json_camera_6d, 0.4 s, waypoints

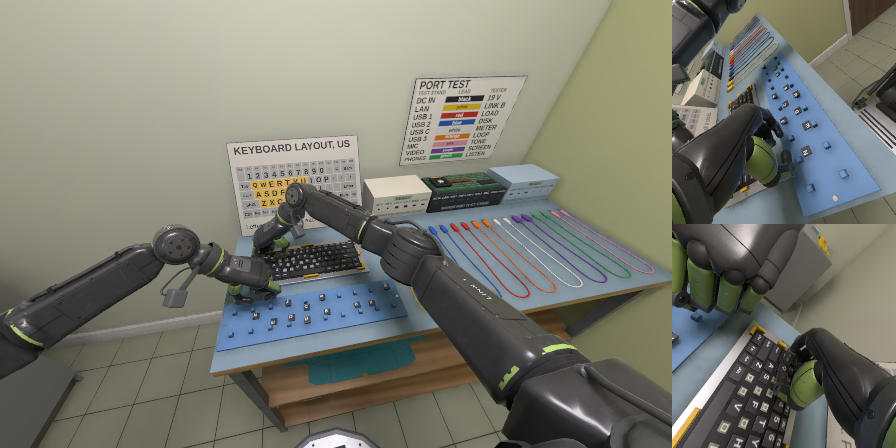R -184 103 655, 0 76 65, -98 12 -15, 4, tips 18 34 107, 18 60 108, 7 45 63, -10 42 56, -22 42 51. L -182 183 531, 0 77 63, -98 12 -15, 11, tips 18 -29 106, 17 -66 108, 7 -43 74, -10 -40 66, -22 -39 59. Base. Camera 515, 0 -77 -64
{"right": {"position": [-0.184, 0.103, 0.655], "rotation": [0.193, 0.633, -0.749, -0.981, 0.125, -0.148], "gripper": 0.004, "thumb": [0.018, 0.034, 0.107], "index": [0.018, 0.060, 0.108], "middle": [0.007, 0.045, 0.063], "ring": [-0.010, 0.042, 0.056], "little": [-0.022, 0.042, 0.051]}, "left": {"position": [-0.182, 0.183, 0.531], "rotation": [0.196, 0.620, -0.760, -0.981, 0.125, -0.152], "gripper": 0.011, "thumb": [0.018, -0.029, 0.106], "index": [0.017, -0.066, 0.108], "middle": [0.007, -0.043, 0.074], "ring": [-0.010, -0.040, 0.066], "little": [-0.022, -0.039, 0.059]}, "base": [0.000, 0.000, 0.000]}

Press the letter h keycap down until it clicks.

{"right": {"position": [-0.186, 0.107, 0.659], "rotation": [0.183, 0.637, -0.749, -0.983, 0.122, -0.136], "gripper": 0.000, "thumb": [0.018, 0.036, 0.106], "index": [0.018, 0.058, 0.107], "middle": [0.007, 0.045, 0.063], "ring": [-0.011, 0.042, 0.056], "little": [-0.021, 0.040, 0.053]}, "left": {"position": [-0.182, 0.182, 0.532], "rotation": [0.196, 0.622, -0.758, -0.981, 0.122, -0.154], "gripper": 0.011, "thumb": [0.018, -0.028, 0.106], "index": [0.018, -0.066, 0.108], "middle": [0.007, -0.043, 0.074], "ring": [-0.010, -0.040, 0.066], "little": [-0.021, -0.039, 0.059]}, "base": [0.000, 0.000, 0.000]}
